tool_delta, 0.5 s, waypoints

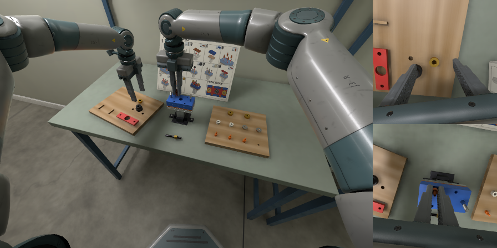R -41 409 539, 0 100 0, 97 0 -26, 11. L -245 476 613, 0 100 0, 26 0 96, 76. Base. Head 2 49. Camera 1400, 0 76 65, 100 0 0

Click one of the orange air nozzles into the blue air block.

R500500511500500500489 L500500500500500500500
